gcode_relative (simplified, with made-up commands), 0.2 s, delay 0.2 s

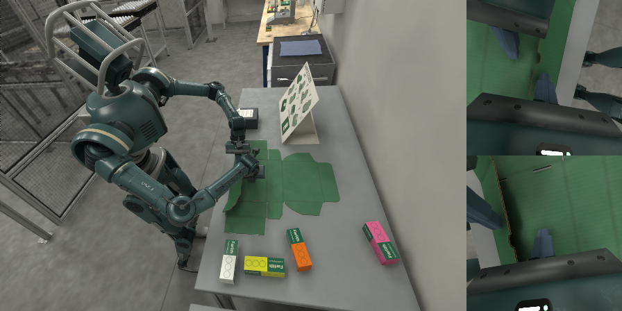R 503 -18 898, 3 43 -90, 100 -2 2, 0. L 432 25 925, -1 -39 -92, -100 3 0, 0. Base. Camera 571 -685 1701, -16 70 -69, 99 11 -11

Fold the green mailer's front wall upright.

T1 G91 G1 X0.2 Y-0.1 Z-0.5 A-0.1 B-0.1 C0.3 S0.0
T2 G91 G1 X0.0 Y-0.2 Z-0.3
